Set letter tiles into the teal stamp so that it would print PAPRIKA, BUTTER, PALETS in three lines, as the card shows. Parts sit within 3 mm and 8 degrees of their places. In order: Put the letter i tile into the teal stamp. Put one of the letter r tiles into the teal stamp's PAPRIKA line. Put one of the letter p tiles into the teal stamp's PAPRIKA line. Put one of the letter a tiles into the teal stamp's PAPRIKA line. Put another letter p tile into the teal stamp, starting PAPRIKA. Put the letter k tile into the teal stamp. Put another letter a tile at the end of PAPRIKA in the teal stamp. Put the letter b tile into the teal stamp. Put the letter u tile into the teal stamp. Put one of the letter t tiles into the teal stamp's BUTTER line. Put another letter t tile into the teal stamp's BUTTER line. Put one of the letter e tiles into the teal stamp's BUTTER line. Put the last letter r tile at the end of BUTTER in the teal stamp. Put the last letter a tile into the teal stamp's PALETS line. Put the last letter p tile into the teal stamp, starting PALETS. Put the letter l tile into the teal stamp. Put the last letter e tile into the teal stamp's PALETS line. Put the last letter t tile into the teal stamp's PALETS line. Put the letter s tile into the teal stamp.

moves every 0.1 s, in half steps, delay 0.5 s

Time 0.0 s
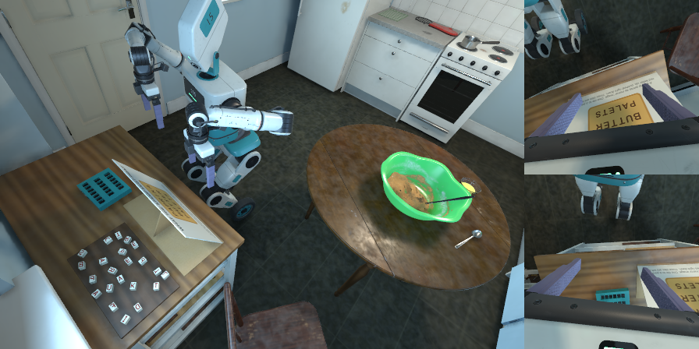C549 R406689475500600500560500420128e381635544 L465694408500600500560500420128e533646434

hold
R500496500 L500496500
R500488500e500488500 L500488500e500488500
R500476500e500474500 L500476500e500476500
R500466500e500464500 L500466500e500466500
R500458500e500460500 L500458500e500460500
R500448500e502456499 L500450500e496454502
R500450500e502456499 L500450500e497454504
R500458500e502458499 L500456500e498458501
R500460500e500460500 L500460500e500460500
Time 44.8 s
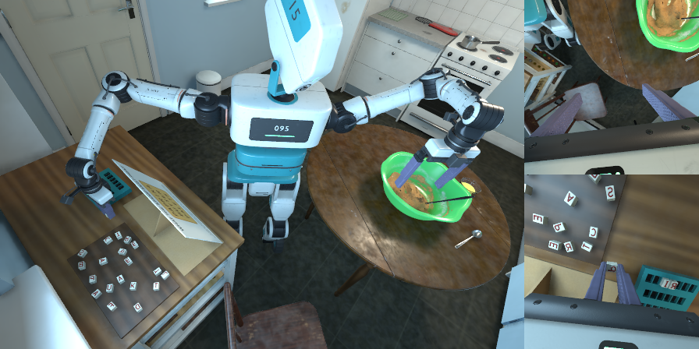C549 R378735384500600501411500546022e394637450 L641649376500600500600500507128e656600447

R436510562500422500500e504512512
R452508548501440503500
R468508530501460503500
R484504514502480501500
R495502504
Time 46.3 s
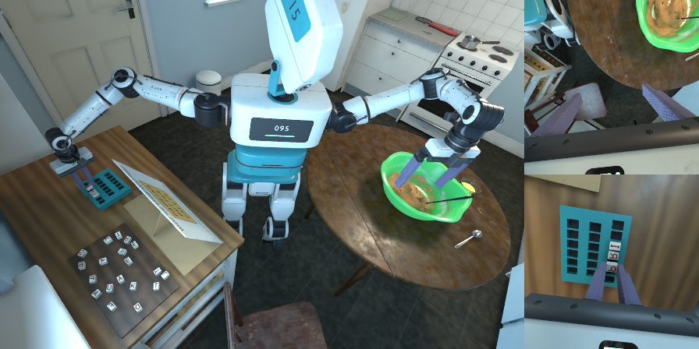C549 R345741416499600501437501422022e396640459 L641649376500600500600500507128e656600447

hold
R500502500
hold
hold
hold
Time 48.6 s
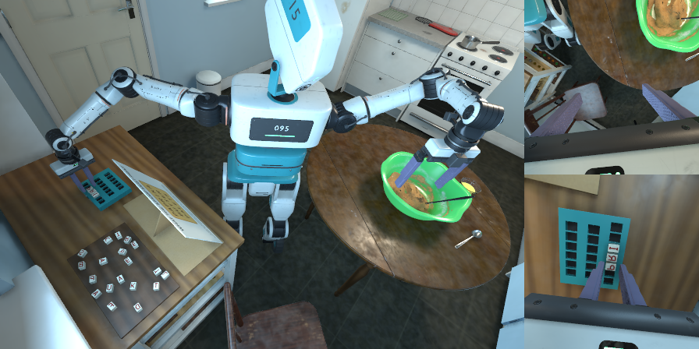C549 R346739414499600501437500423032e396639459 L641649376500600500600500508128e656600447

R558500397500516500500
R559502396500516500500
R558502395500518500500
R557504396498518499500
R558508397498516499500
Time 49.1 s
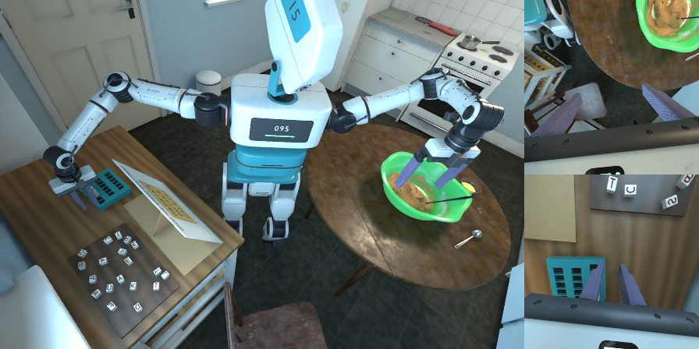C549 R359736389499600501427500432032e394639450 L641649376500600500600500507128e656600447

R554510401500514500500
R547514412500514500500
R537514431499512502500e516508435
R524512456499506502500
R513508475498502499500
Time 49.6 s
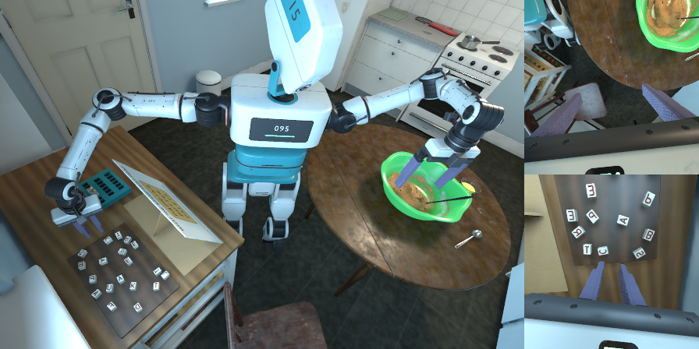C549 R375737360500600501417500445032e392642430 L641649376500600500600500507128e656600447

R504506493498502499500
hold
hold
R500502500
R500514500
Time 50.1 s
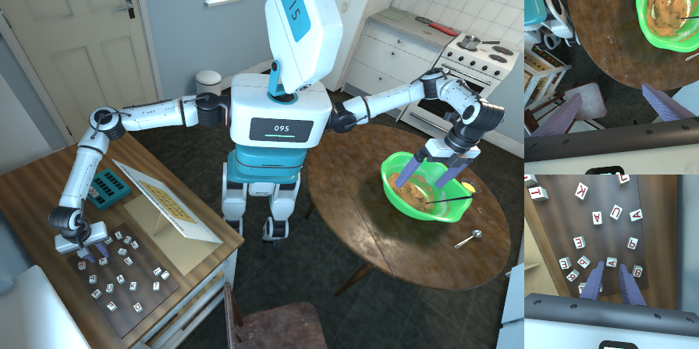C549 R386741341500600501412500453032e396645410 L641649376500600500600500507128e656600447

R500528500
R500528500
R500520500500500500478
R500512500
R500506500
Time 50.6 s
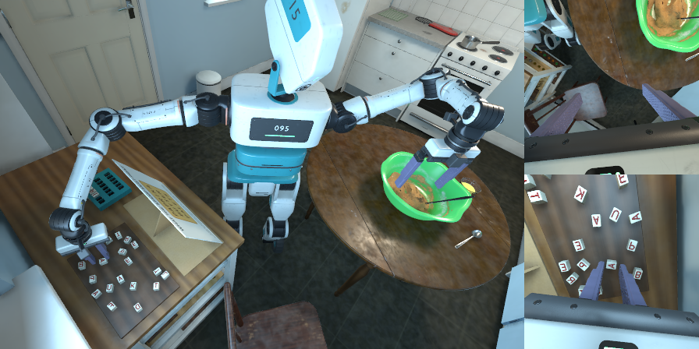C549 R386742340500600501411500454032e397646409 L641649376500600500600500507128e656600447

hold
hold
hold
hold
R500476500
